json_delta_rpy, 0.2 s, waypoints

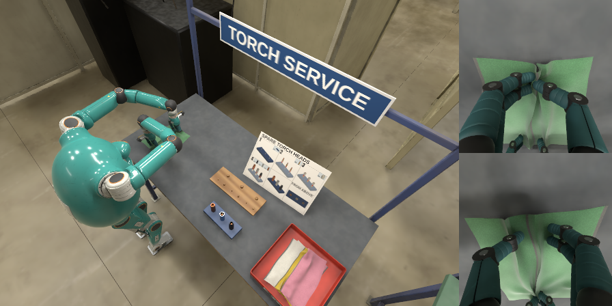R 348 111 868, 0 -1 -100, 2 100 -1, 37, tips 0 -27 146, 12 27 146, -12 26 146. L 531 103 869, -1 0 -100, -2 -100 0, 0, tips 0 5 139, 12 -8 142, -12 -10 143. Base. Camera 0 -933 2166, 41 41 -82, 71 -71 0

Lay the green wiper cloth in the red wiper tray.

{"right": {"position": {"x": 0.0, "y": -1.4, "z": -1.0}, "rotation": {"roll": -0.1, "pitch": 0.1, "yaw": 0.0}, "grip": 0.34, "thumb": {"thumb_x": 0.0, "thumb_y": -3.0, "thumb_z": 0.0}, "index": {"index_x": 0.0, "index_y": 5.0, "index_z": 0.0}, "middle": {"middle_x": 0.0, "middle_y": 3.3, "middle_z": 0.0}}, "left": {"position": {"x": -0.1, "y": -0.2, "z": -2.7}, "rotation": {"roll": 0.0, "pitch": 0.1, "yaw": 0.0}, "thumb": {"thumb_x": 0.0, "thumb_y": -7.1, "thumb_z": -3.0}, "index": {"index_x": 0.0, "index_y": 9.0, "index_z": -3.0}, "middle": {"middle_x": 0.0, "middle_y": 9.4, "middle_z": -3.1}}}
